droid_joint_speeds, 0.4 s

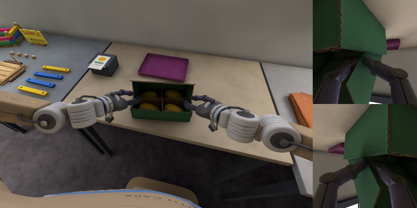R joints 60 35 -86 114 -8 -47 -15, 478 -37 93, 69 53 -48, -61 79 0, 1, tips 0 -8 144, 0 10 148. L joints 68 56 -112 131 26 -53 -24, 449 189 94, 81 -33 -48, 37 93 -1, 0, tips 0 5 144, 0 -9 147. Torso joints 444. Base. Head 13 52. Camera 98 18 526, 59 14 -80, 22 -97 0

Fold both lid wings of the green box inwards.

[0.00, 0.00, 0.00, 0.00, 0.01, 0.00, 0.00, 0.44, 0.000, -0.105, 0.001, 0.000, 0.078, -0.001, 0.00, 0.00, 0.00, 0.00, 0.00, 0.00, 0.00, 1.00, 0.000, 0.003, 0.002, 0.000, 0.003, -0.003, 0.000, 0.000, 0.000, 0.000, 0.00, 0.00]
